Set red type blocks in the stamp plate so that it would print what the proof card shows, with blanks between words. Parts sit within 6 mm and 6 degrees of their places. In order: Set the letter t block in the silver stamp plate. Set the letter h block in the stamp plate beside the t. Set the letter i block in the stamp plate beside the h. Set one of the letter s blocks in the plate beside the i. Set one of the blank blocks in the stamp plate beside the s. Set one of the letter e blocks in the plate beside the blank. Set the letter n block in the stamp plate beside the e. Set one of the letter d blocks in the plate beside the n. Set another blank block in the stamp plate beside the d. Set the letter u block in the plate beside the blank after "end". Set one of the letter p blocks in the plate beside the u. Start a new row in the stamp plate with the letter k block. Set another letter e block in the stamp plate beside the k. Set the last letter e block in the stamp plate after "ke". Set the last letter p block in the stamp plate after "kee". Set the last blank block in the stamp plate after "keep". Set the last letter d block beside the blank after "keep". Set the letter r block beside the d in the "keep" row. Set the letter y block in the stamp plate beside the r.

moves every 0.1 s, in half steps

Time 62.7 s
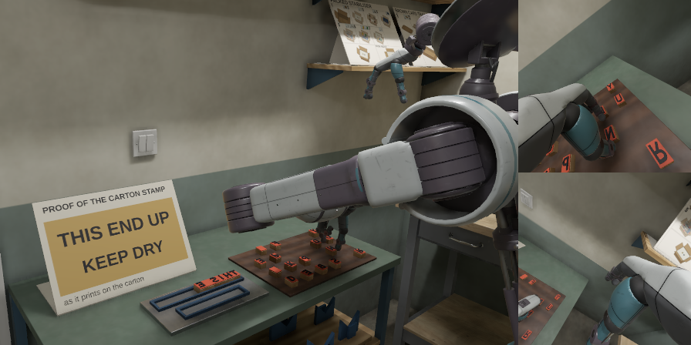C515 R610529639500600500433500574119t521486652i530630654m506630655e739484589 L569653607500600500560500420030t522477653i522407655m508445593e497589509

L504512497500498500500t500496500i500505500
L506522497500496500500t500495500i501506500
L507526497t500495500i501506500e509512502
L502518500t500495500i501506500e504504501
L500510500t499496500i500506500
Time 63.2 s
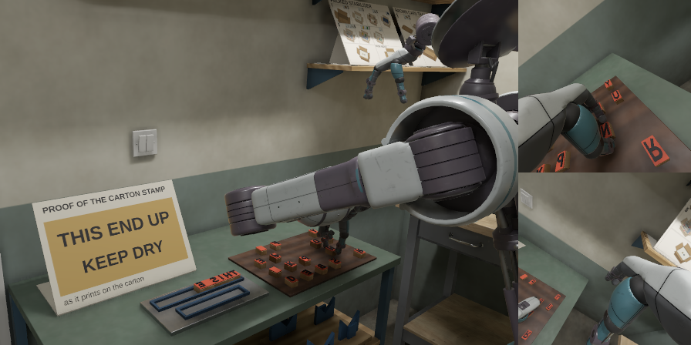C515 R610529639500600500433500574119t521486652i530630654m506630655e739484589 L570657607500600500562500421021t522471653i523414655m508445593e499591509

Lt499496500i500506500
Lt500495500i500506500
Lt500498499i500503499
Lt501494498i501506498m500500497
L498494500t501490497i501510497m500501496
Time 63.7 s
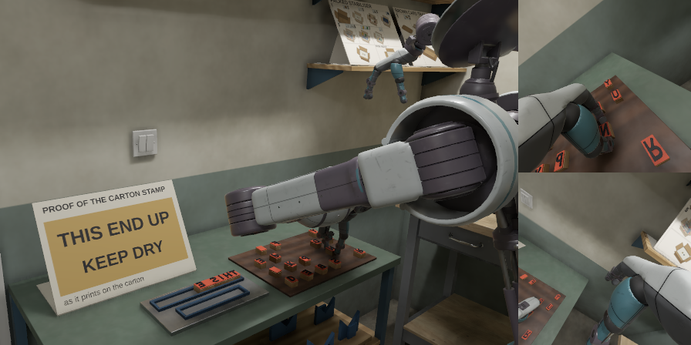C515 R610529639500600500433500574119t521486652i530630654m506630655e739484589 L570657606500600500562500421016t521469653i523418655m508445592e499591509

L496480499t501489498
L482462489i501510498m500500496
L464448474500498500500m500500496e464470474
L438444455m500500496e445462450
L412448438500498500500m500500496e432460422
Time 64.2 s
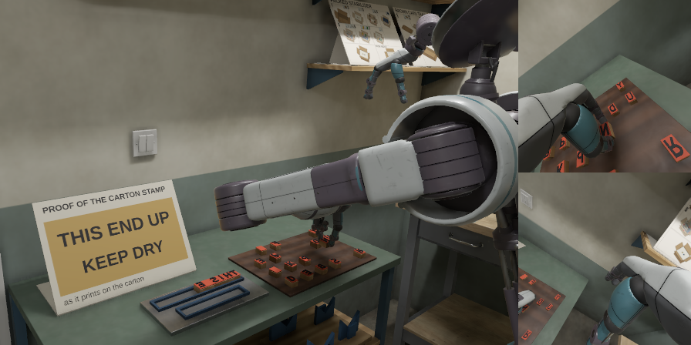C515 R610529639500600500433500574119t521486652i530630654m506630655e739484589 L561647600500600500563500422015t521468653i523419655m509446586e492586504

L396458425e425462398
L389468422498498498500m500500496e429462386
L389476422498498498500e436462380
L387482422498496500500m500500496e445464374
L389490420e452466369
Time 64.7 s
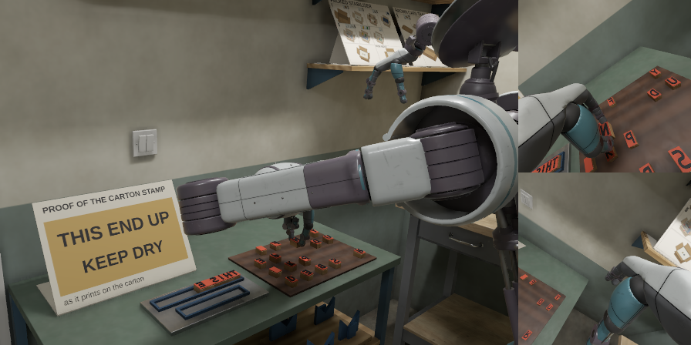C515 R610529639500600500433500574119t521486652i530630654m506630655e739484589 L533640581500600500564500423015t521468653i523419655m509446580e476577476

L387492420500498500500e460464367
L387496420500498500500m500499499e467464364
L387498420e478464366
L387498420500498500500e487462368
L387504420500496498500e495466371
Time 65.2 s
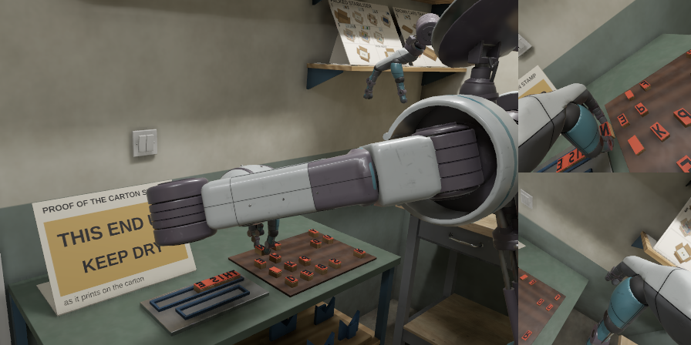C515 R610529639500600500433500574119t521486652i530630654m506630655e739484589 L505639561500600500565500424016t521468653i523419655m509445579e468568442

L387508420e502466375
L387508422500498500500e510468382
L387512420500498500500e513466389
L389518420500498500500e519472399
L389520424500496500500e519472411
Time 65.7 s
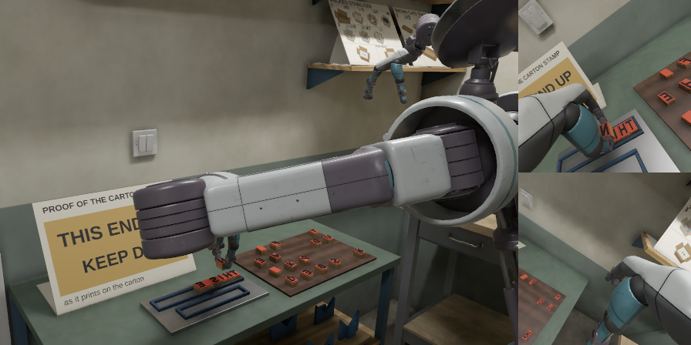C515 R610529639500600500433500574119t521486652i530630654m506630655e739485589 L476642541500600500567500426016t521468653i523419655m509445579e470560413

L398526428e520476425
L413530440
L434532454500498500500
L460528473
L483520487500498502500
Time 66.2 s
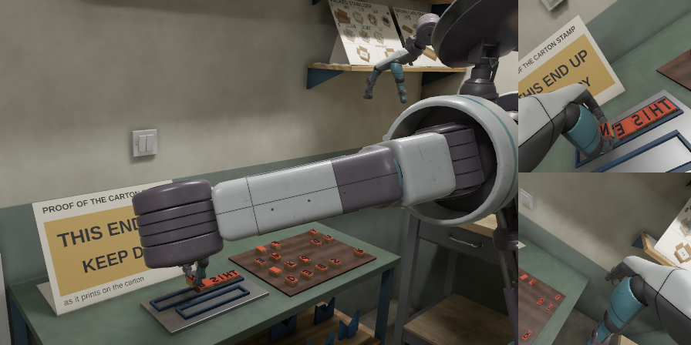C515 R610529639500600500433500574119t521486652i530630654m506630655e739484589 L459650529501600500568499427016t521468653i523419655m509445579e474557400

L495510497500498502500
hold
hold
hold
L502504502
L504508501
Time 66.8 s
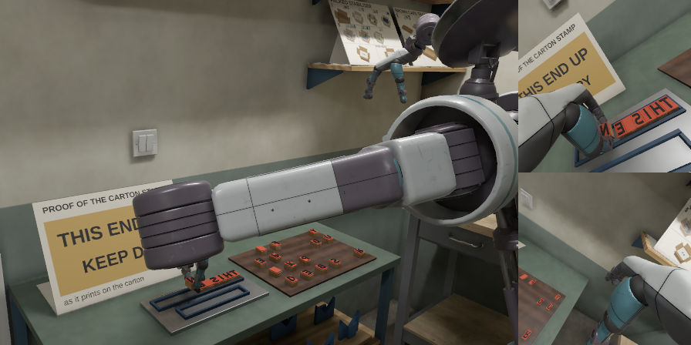C515 R610529639500600500433500574119t521486652i530630654m506630655e739484589 L459651529500600500569500427016t521468653i523419655m509445579e474557400

L504520501
L502526500
L500526500
L500516500
L502508502
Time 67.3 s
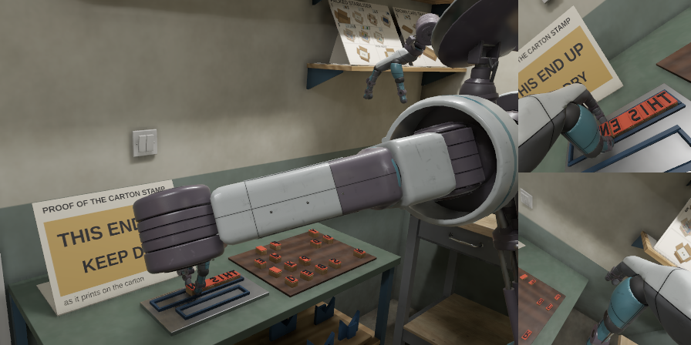C515 R610529639500600500433500574119t521486652i530630654m506630655e739484589 L460656529500600500569500427016t521468653i523419655m509445579e474559401

L505506503
hold
hold
hold
Lt501495499i501506499
L500504500t500501500i500501500
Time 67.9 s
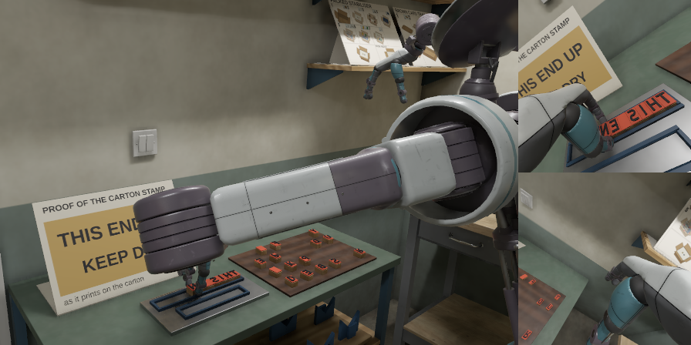C515 R610529639500600500433500574119t521486652i530630654m506630655e739484589 L460656530500600500569500427016t521468653i523418655m509445579e474560402

Li500499500
Lt500501500
L500500500i500499500
L500498500t500501500i500498500
L502486502t500505500i499494500m500500501
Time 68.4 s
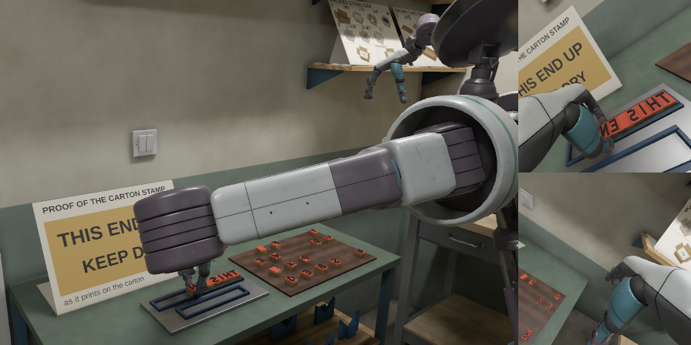C515 R610529639500600500433500574119t521486652i530630654m506630655e739484589 L460656530500600500569500427019t521470653i523416655m509445579e474560402

L507470507t501509500i499489499m500501507
L525454524t501507500i499492499m500500507
L545446540t501503500m500500507e488490531
L568448564m500500507
L583456580t500499500i500501500m500500506
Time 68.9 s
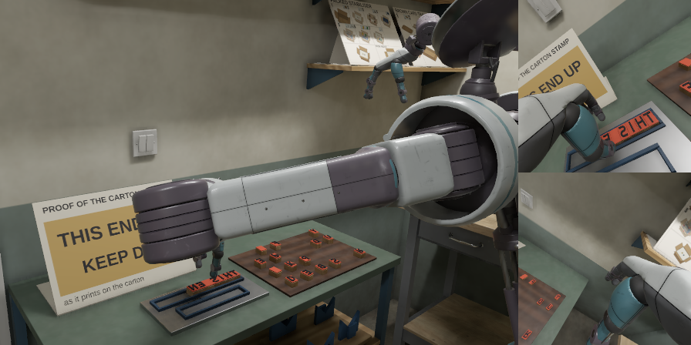C515 R610529639500600500433500574119t521486652i530630654m506630655e739484589 L470645539500600500569500427030t521477653i522407654m509446589e472558406

L595470590m500500505
L597478589e480524608
L599484591e484524615
L597488591e489526622
L599494591e498532625
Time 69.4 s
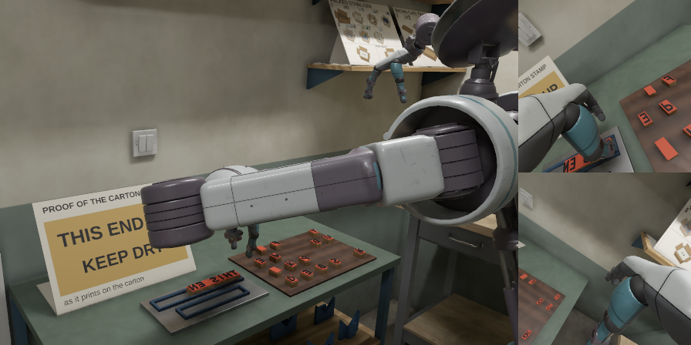C515 R610529639500600500433500574119t521486652i530630654m506630655e739484589 L495640561500600500569500427029t521476653i522408654m509445592e468565433

L599498591e504532627
L597500591500502500500e513532630
L597504591e519532631
L597508591e528532631
L597508591e538530631
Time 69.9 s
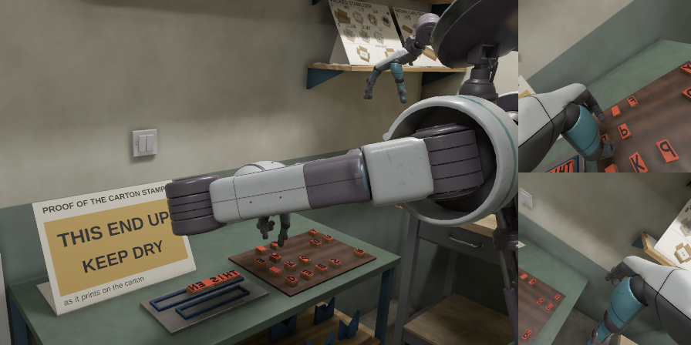C515 R610529639501600500433500574119t521486652i530630654m506630655e739484589 L519641584500600500568500427029t521476653i522408654m509445592e471573465

L599512591e545530628
L599514591e553528624
L597520589e558528619
L595522590e563528614
L592526586e567528605
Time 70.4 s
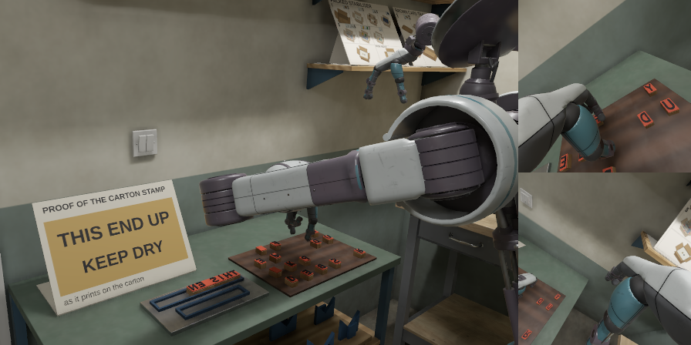C515 R610529639501600500433500574119t521486652i530630654m506630655e739484589 L544645607501600499568499427029t521476653i522408654m509445592e485580496

L587530579e569528593
L567532562e558524568
L547534542
L522526520
L507514507502502500500
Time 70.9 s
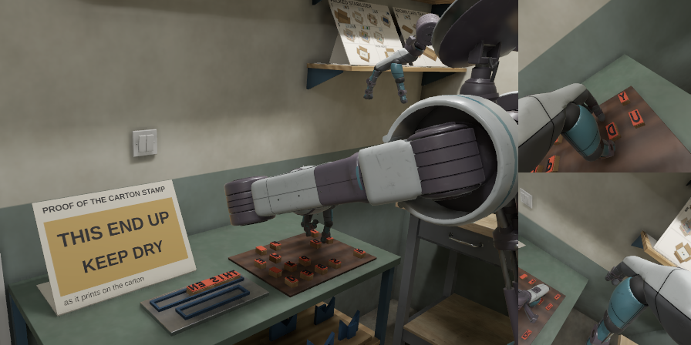C515 R610529639500600500433500574119t521486652i530630654m506630655e739484589 L557652618500600499568499427029t521476653i522408654m509445592e498586512

L498506500
hold
hold
hold
L505512507500498500500t500499500
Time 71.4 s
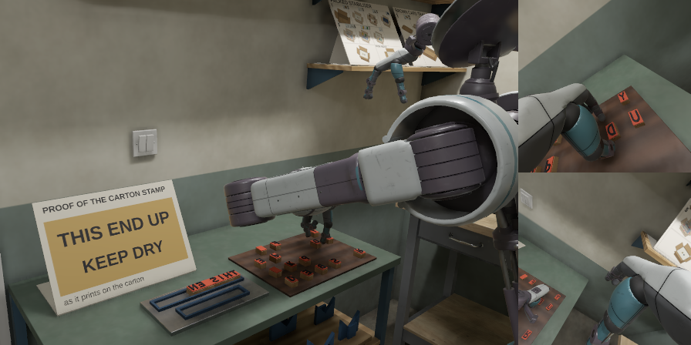C515 R610529639500600500433500574119t521486652i530630654m506630655e739484589 L557653619500600500568500426029t521476653i522408654m509445592e498586512

L509522513500496500500t500495500i500504500
L508526511500496500500
L503518506
L500510500t500496500i501504500
hold
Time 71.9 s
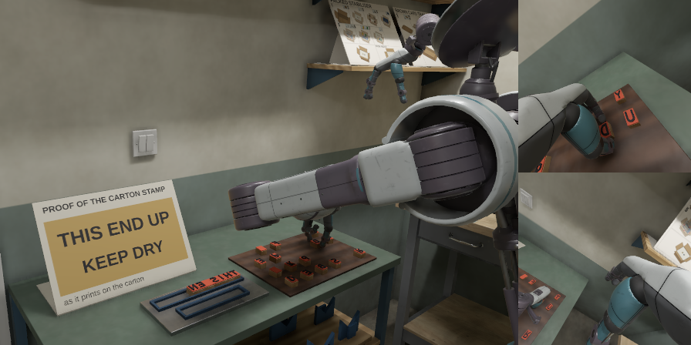C515 R610529639500600500433500574119t521486652i530630654m506630655e739484589 L558657620500600500569500428021t522471653i523413654m509445592e501589513

Lt499496500i500503500
L498500500t500496500i500503500
Lt500496500i500503500
Lt500496500i500503500
L500498500t500499500i500501500
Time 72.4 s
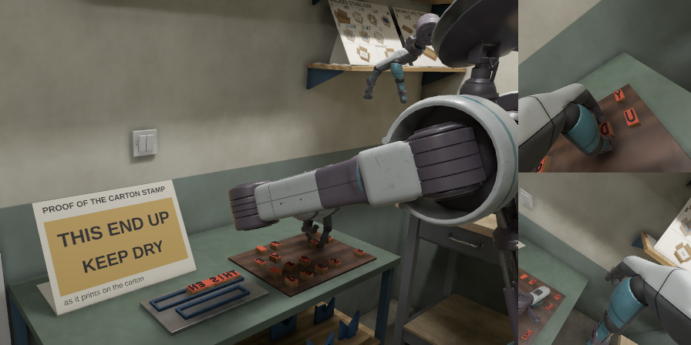C515 R610529639500600500433500574119t521486652i530630654m506630655e739484589 L558657620500600500569500428016t521467654i523415655m509445592e501589513

L498488498t500495498i500504499m500500498e494488503
L493472493t501491497i501508498m500501496
L475454478t501490498i501509498
L457446457i501509498m500500496
L430446434m500500496e436464431
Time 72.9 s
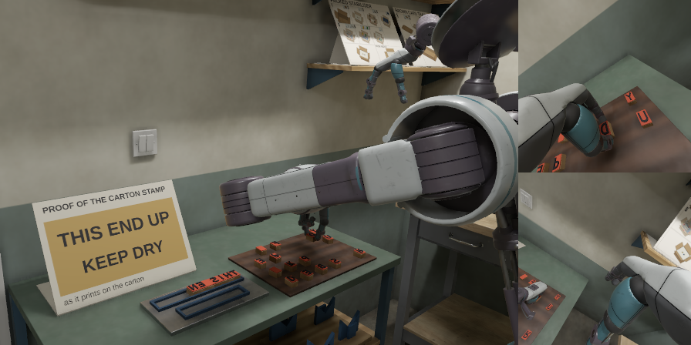C515 R610529639500600500433500574119t521486652i530630654m506630655e739484589 L552648615500600500569500428014t521466653i523416654m509446588e495585509

L410452416m500500496e423460407
L396462406m500500496e421462389
L395474400e427470378
L393480401m500500496e436468370
L393486401e445468366
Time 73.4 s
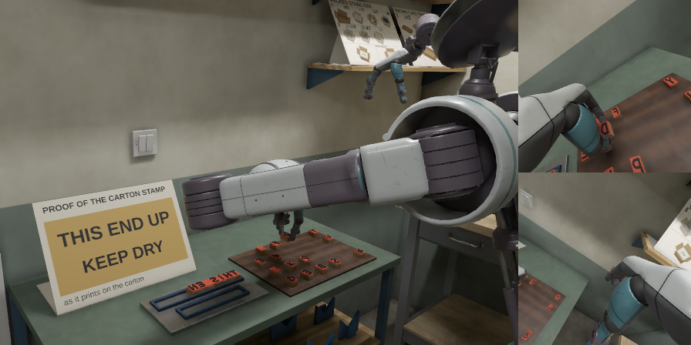C515 R610529639500600500433500574119t521486652i530630654m506630655e739485589 L526640591500600501569501428014t521466653i523416654m509446582e477576481

L393492401m500499497e455468362
L393496401e463470361
L393498401e472468359
L393502401e481466359
L393502401e491464361
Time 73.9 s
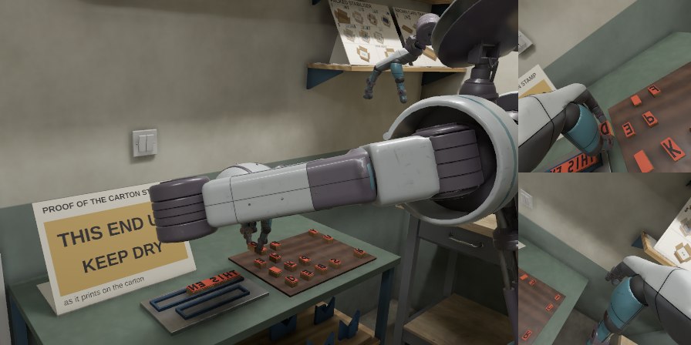C515 R610529639500600500433500574119t521486652i530630654m506630655e739484589 L499640567500600500569500428015t521466653i523416654m509445580e468568446

L395506400e500466364
L395508402e507466368
L393514403e512468375
L393516403e518466382
L393520403
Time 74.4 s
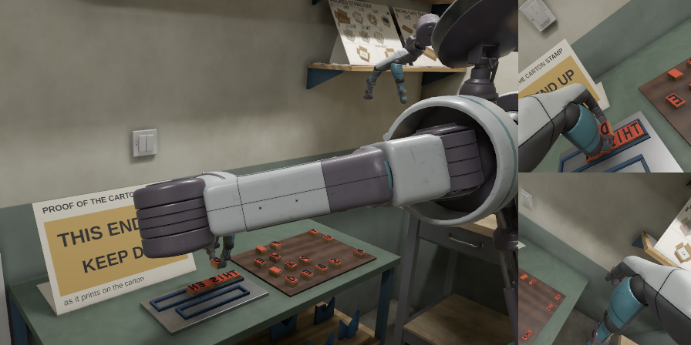C515 R610529639500600500433500574119t521486652i530630654m506630655e739485589 L473642542500600500569500428015t521466653i523416654m509445580e470560414

L403522409
L413530417
L433530438500502500500
L453530456
L475524478
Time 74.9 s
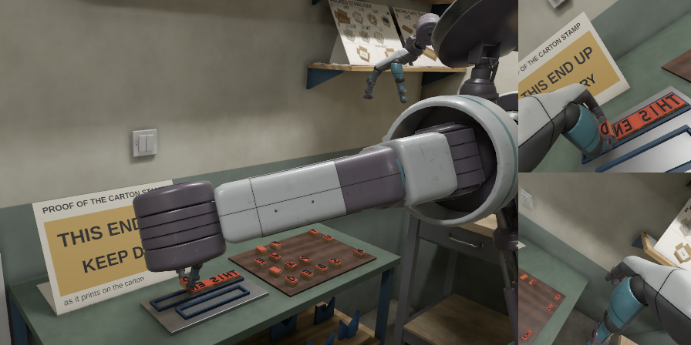C515 R610529639500600500433500574119t521486652i530630654m506630655e739484589 L455649525500600500568500427015t521466653i523416654m509445580e475556397

L488514492
L498506500
hold
hold
L504504499
L508508498
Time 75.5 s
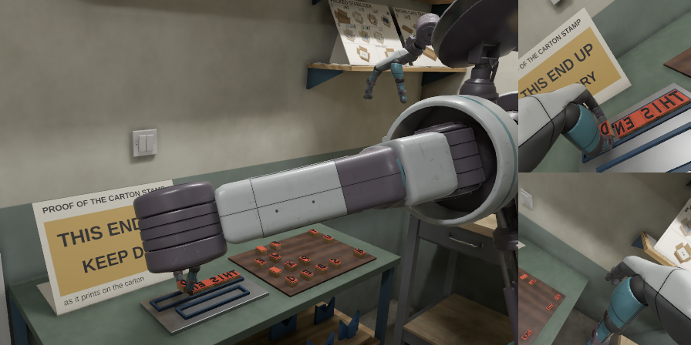C515 R610529639500600500433500574119t521486652i530630654m506630655e739484589 L455651525500600500569500427015t521466653i523416654m509445580e476557396

L506518499
L502526500
L500524500
L500516500e497500507
L502510502
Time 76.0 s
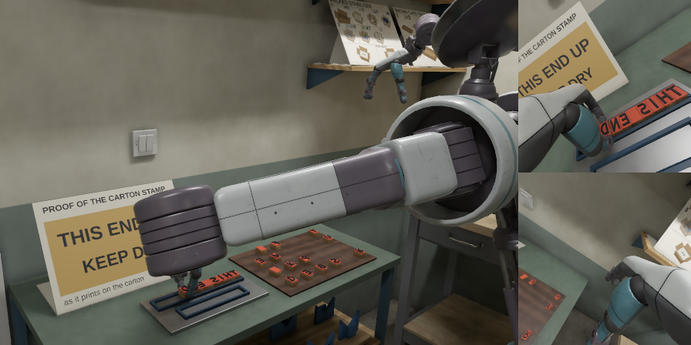C515 R610529639500600500433500574119t521486652i530630654m506630655e739484589 L456656525500600500568500427015t521466653i523416654m509445580e475558397

L503508504
hold
L502504500
hold
hold
L502494500
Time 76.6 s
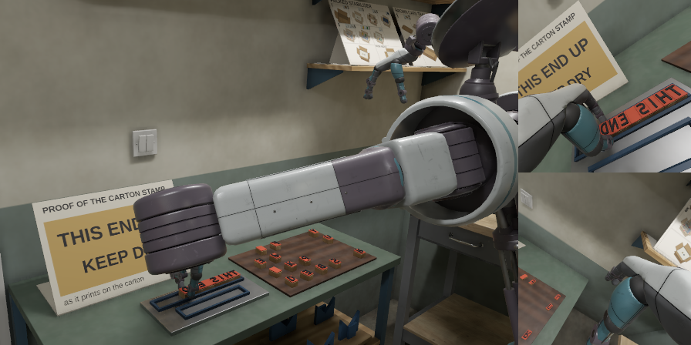C515 R610529639500600500433500574119t521486652i530630654m506630655e739484589 L456656525500600500568500427015t521465653i523416654m509445580e475558398

L502482500
L500472500
L500466500
L500472500
L500482500
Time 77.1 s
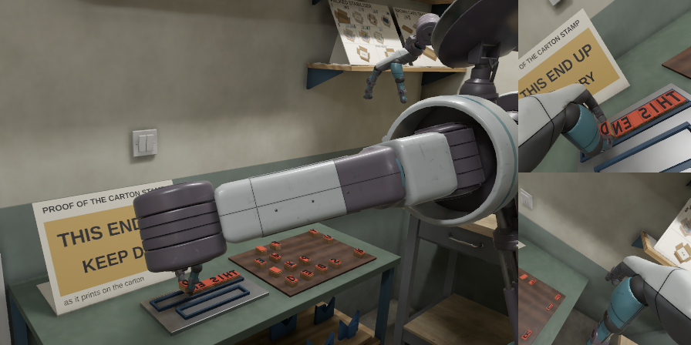C515 R610529639500600500433500574119t521486652i530630654m506630655e739484589 L456650525500600500569500427015t521465653i523416654m509445580e475556396

L500494500
L500498500
hold
hold
hold
L497508496500502500500
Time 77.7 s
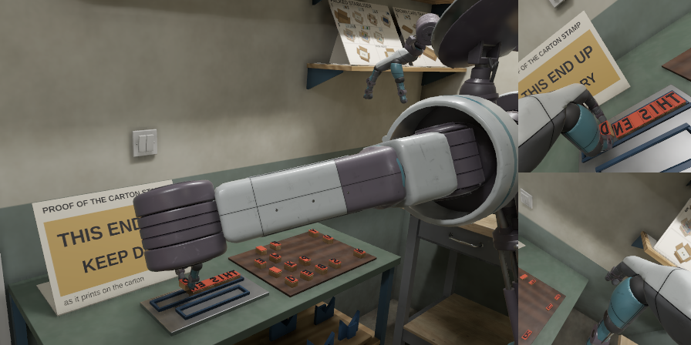C515 R610529639500600500433500574119t521486652i530630654m506630655e739484589 L456649525500600500568500427015t521465653i523416654m509445580e476556396

L497516496
L497526496
L500528500
L500524500
L500516500
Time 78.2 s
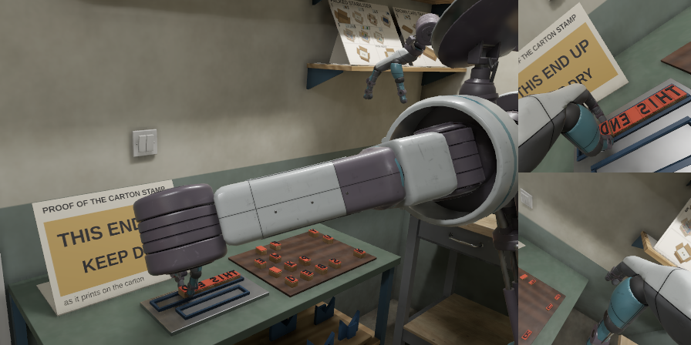C515 R610529639500600500433500574119t521486652i530630654m506630655e739484589 L456655525500600500568500426015t521465653i523416654m509445580e475558397

L500510502
L502508502
hold
L502502500
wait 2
Lt500496499i501505499
L502504500t500501500i500501500
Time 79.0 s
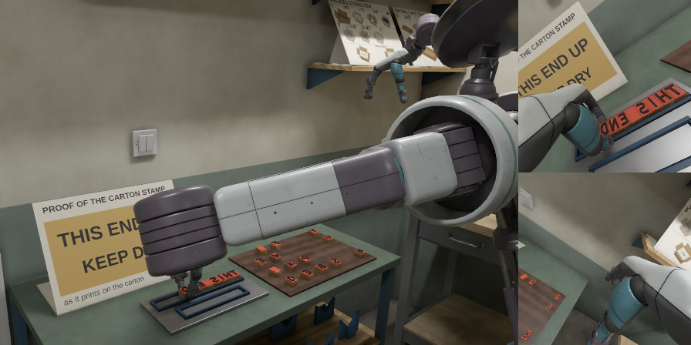C515 R610529639500600500433500574119t521486652i530630654m506630655e739484589 L456656525500600500568500427015t521465653i523415654m509445580e475558397

Li500499500
Lt500501500
L500500500t500501500i500499500
L500498500t500501500i500499500
L500486502t500506500i499495500m500500501
L503470507t500509500i499492500m500501506
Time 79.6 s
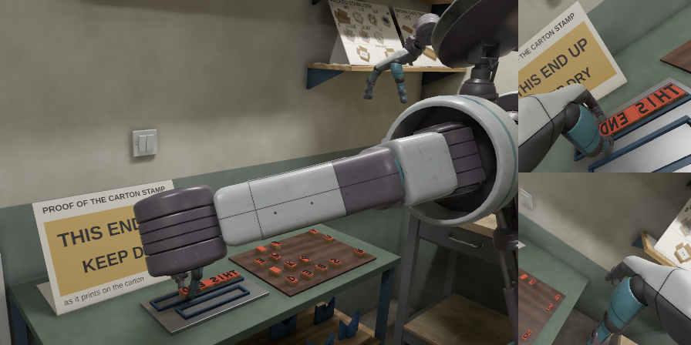C515 R610529639500600500433500574119t521486652i530630654m506630655e739484589 L456656525500600500568500427019t521468653i522412655m509445580e475558397

L515452526m500500507e492486514
L532444547500502500500i500498500m500500507
L551444576500504500500i500501500m500500507
L564454598498504500500i500502500m500501506
L574470610498504500500m500500504e471520603
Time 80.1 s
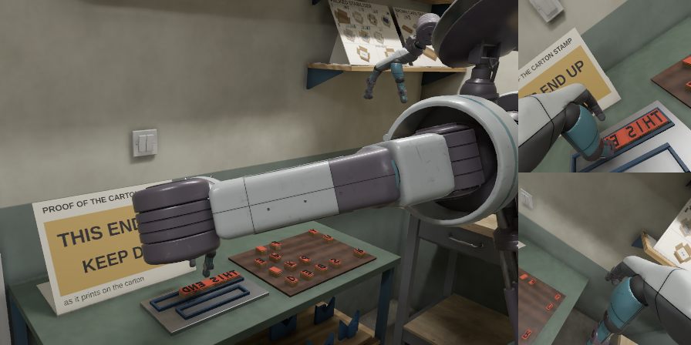C515 R610529639500600500433500574119t521486652i530630654m506630655e739484589 L465644538500600500567500425029t521476653i522407655m509446591e472558407

L575480614500504500500e474518617
L577490613500504500500
L577496613500504500500m500500501
L577502613500504500500e494532627
L575508614500504500500e501530630
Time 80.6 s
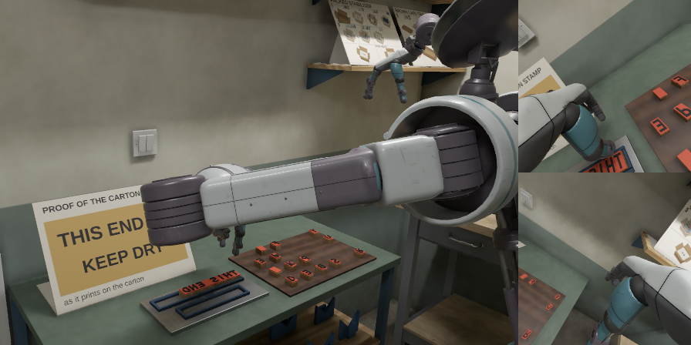C515 R610529639501600500433500574119t521486652i530630654m506630655e739484589 L484641567501600500564499423029t521476653i522408655m509446593e468565437

L575514614500504502500e509530631
L575522612500504502500e517534627
L572528606502504502500e523534620
L565534595502504500500e529534606
L551538572502504500500e527530578
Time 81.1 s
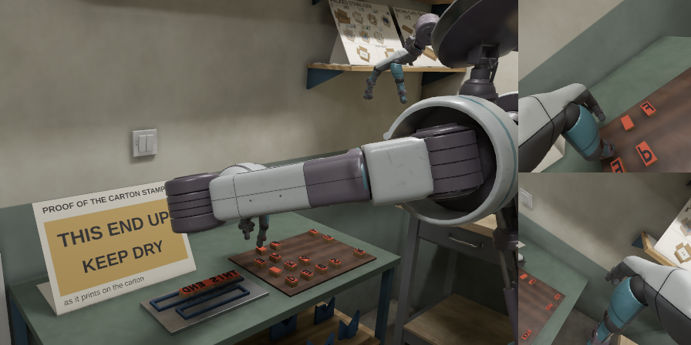C515 R610529639501600500433500574119t521486652i530630654m506630655e739484589 L503647594500600499562499421029t521476653i522408655m509446593e472573468

L534536548
L517530523502504500500
L506518509
hold
hold
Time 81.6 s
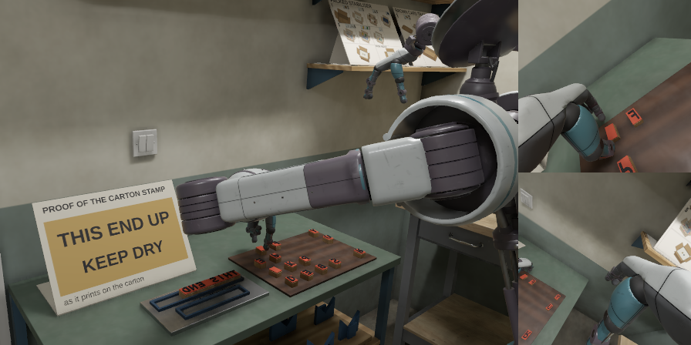C515 R610529639500600500433500574119t521486652i530630654m506630655e739484589 L507653601501600500560500420029t521476653i522408655m509446593e475576475

hold
hold
L504514501t500497500i500503500
L509526504500498500500t500495500i500505500
L509530502
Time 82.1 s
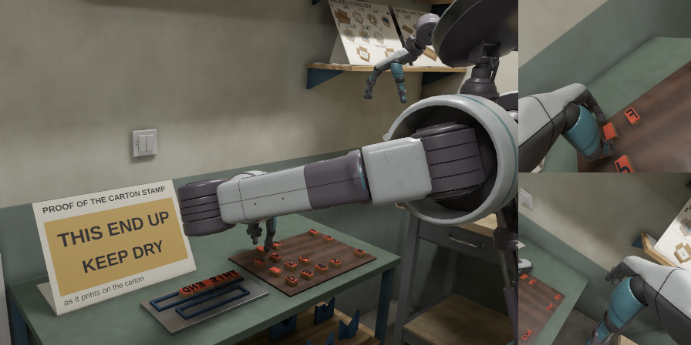C515 R610529639500600500433500574119t521486652i530630654m506630655e739484589 L508655601501600500560500420026t521474653i522410655m509446593e476578475

L502520502t500496500i500505500
L498510500t500497500i500505500
Lt500497500
Lt500496500i500505500
Lt500496500i501505500
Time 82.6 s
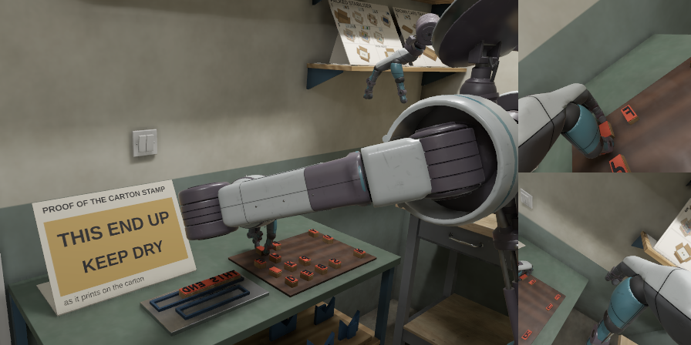C515 R610529639500600500433500574119t521486652i530630654m506630655e739484589 L508658601501600500560500420017t521469653i523416655m509446593e477580476

Lt500501500i500501500
L500494498t500497499i500504499m500500499
L497480496t501492498i501508498m500501496
L489462486t501489498i501510498e485474487
L477446468500498500500m500500496e477462468
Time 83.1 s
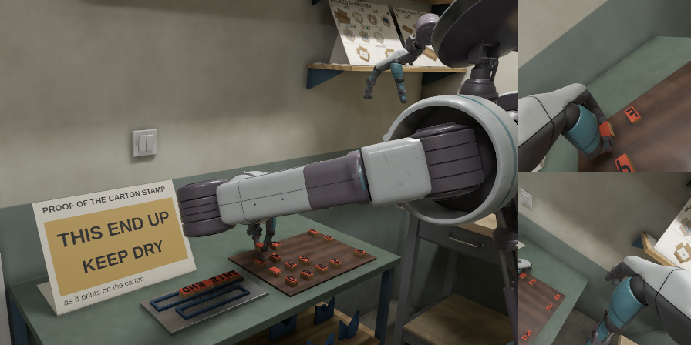C515 R610529639500600500433500574119t521486652i530630654m506630655e739484589 L507653599500600500560500420015t521468653i523418655m509447589e475578474

L460442443t501489498i502510498m500500496e472460440
L442446420500496500500m500500496e471460412
L430458404m500500496e473462393
L428468400498496500500m500500496e478464386
L427478398e485468383
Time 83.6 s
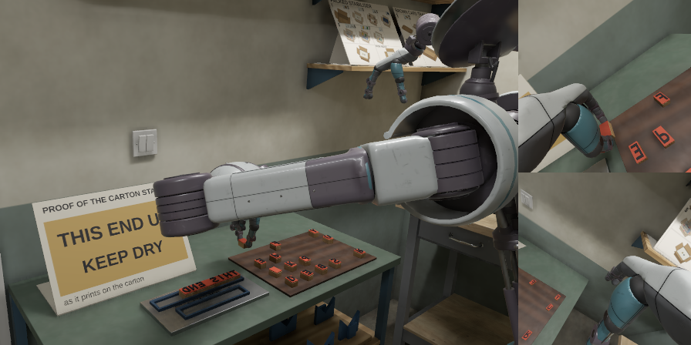C515 R610529639500600500433500574119t521486652i530630654m506630655e739484589 L492642578500600500563501422015t522467653i524418655m509446583e469568452

L427486398498498498500t501490498m500500496e491470382
L425492396500496498500e497470380
L425496396e504470383
L425500396500496500500m500499498e510472386
L423504397e515472391
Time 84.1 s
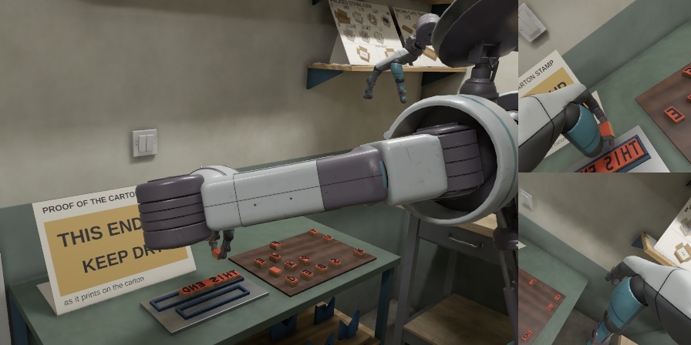C515 R610529639500600500433500574119t521486652i530630654m506630655e739484589 L473640553500600500565500424015t522467653i524418655m509446579e468561423

L425508398e521474396
L427514398498498498500e524476402
L428518400500496498500e527478407
L430528402500496500500e527480417
L439532416500496500500
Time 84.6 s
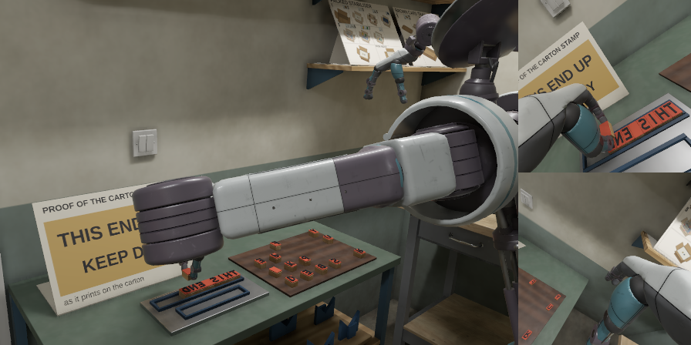C515 R610529639500600500433500574119t521486652i530630654m506630655e739484589 L455645527500600500566500425015t522467653i524418655m509445579e474555399

L456534439500496500500
L473530465
L487522484498496500500
L495510497
hold
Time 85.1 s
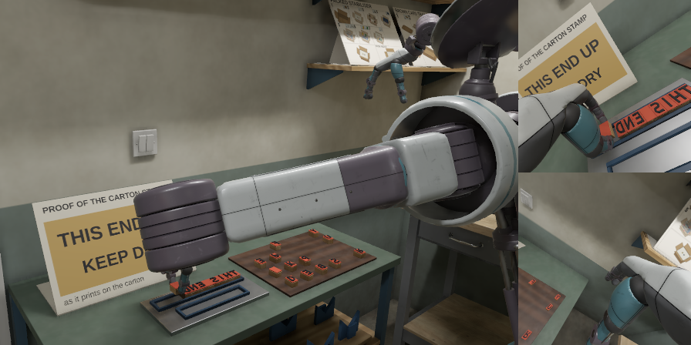C515 R610529639500600500433500574119t521486652i530630654m506630655e739484589 L450650521500600499568499427015t522467653i524418655m509445579e477555393

hold
hold
L502504502500498500500
L504512501
L504522501500498500500
L500526502
